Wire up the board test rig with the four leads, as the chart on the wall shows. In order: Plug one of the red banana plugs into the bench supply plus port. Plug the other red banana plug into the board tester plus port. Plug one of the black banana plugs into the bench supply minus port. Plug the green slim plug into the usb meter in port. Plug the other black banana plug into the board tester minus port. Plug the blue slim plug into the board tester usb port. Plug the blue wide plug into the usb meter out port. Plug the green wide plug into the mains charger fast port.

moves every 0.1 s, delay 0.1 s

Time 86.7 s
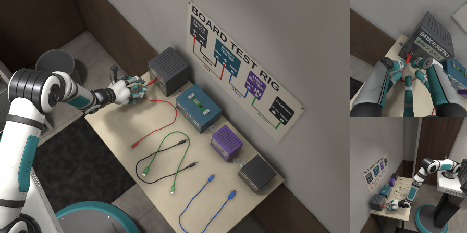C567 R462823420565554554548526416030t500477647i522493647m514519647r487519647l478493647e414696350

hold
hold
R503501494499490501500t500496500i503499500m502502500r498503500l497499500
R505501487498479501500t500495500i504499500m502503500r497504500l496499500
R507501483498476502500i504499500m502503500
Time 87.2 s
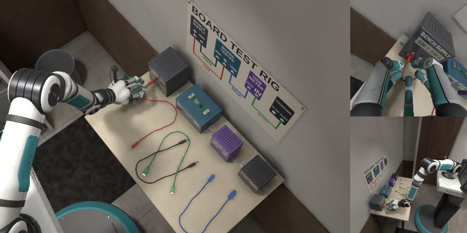C567 R462823418559555559556526421033t500475647i523493646m515519646r486520647l477493647e419693348

R506501483498475502500
R505501483498474502500
R505501483497474501500
R505501483497475501500
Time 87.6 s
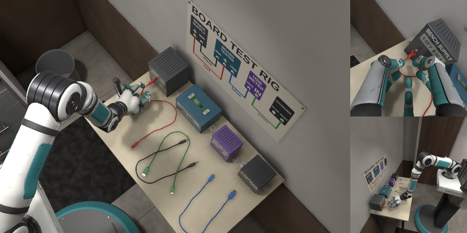C567 R464823411532558575580525446039t500472647i526492647m516522647r484522647l474492647e434688341

R505501483497475501500
R506501484498474501500
R507501485498474501500
R506501485497474501500
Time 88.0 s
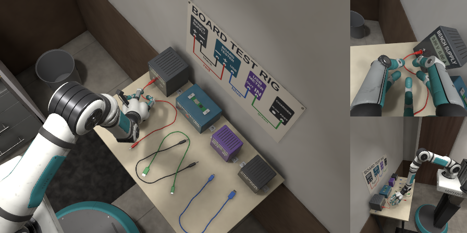C567 R465823403503561579595524478039t500472647i526492647m516522647r484522647l474492647e448688331

R506501484497474500500
R506501484497474500500
R506501484497473500500
R506501484497472499500
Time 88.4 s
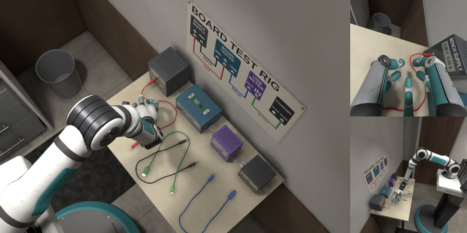C567 R466823397477564573597523510039t500472647i526492647m516522647r484522647l474492647e455689326

R506501484497472498500
R505500484497471498500
R504501484497471498500
R505501484497471498500
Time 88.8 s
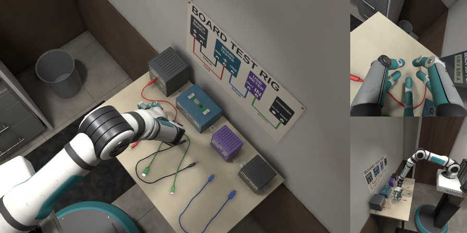C567 R468823388448568552582522552039t500472647i526492647m516522647r484522647l474492647e461694322

R504502484498471498500
R503502485498471498500
R501504485498471497500
R499507485499471497500
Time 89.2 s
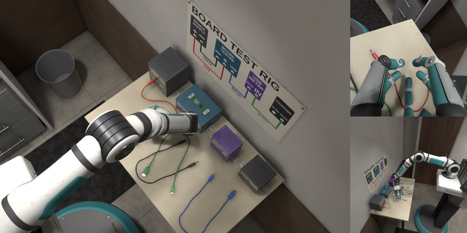C567 R470824380434571524554522582039t500472647i526492647m516522647r484522647l474492647e462702323

R499509484499471497500
R498510484499471497500
R497511485500473497500
R497509488500479498500
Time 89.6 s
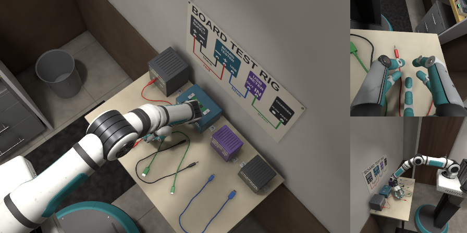C567 R469827371433574495515521597039t500472647i526492647m516522647r484522647l474492647e459709327

R498506492500485499500
R499504495500490499500
R499503497500494499500
R499502499
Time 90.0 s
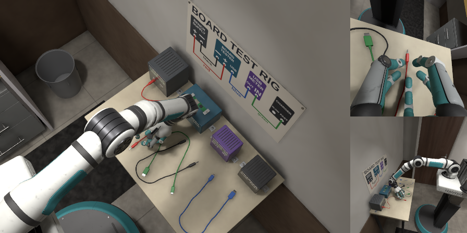C567 R469830367437575481495520598039t500472647i526492647m516522647r484522647l474492647e458710329

R500501500500499500500
R500501501
hold
hold
